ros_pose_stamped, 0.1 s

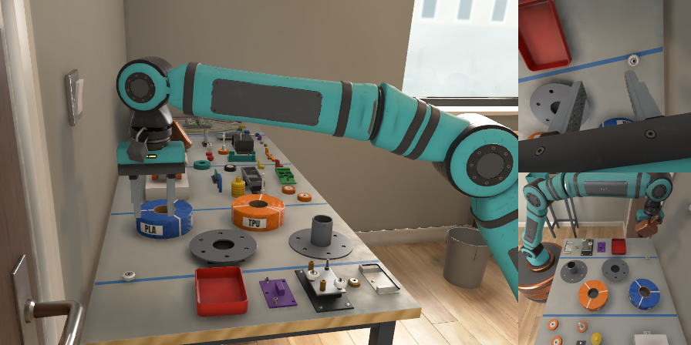R 919 -140 163, 0 0 -100, 99 11 0, 46. Base. Camera 818 615 494, -11 -94 -32, -99 10 4
pose: {position: {x: 0.9193, y: -0.1397, z: 0.1628}, orientation: {x: -0.667, y: -0.745, z: 0.001, w: 0.002}}
gripper: {position: 0.0461}
base: {forward: 0.0000, left: 0.0000, turn_left: 0.000}

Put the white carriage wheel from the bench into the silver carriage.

pose: {position: {x: 0.9617, y: -0.1684, z: 0.1047}, orientation: {x: -0.667, y: -0.745, z: 0.001, w: 0.000}}
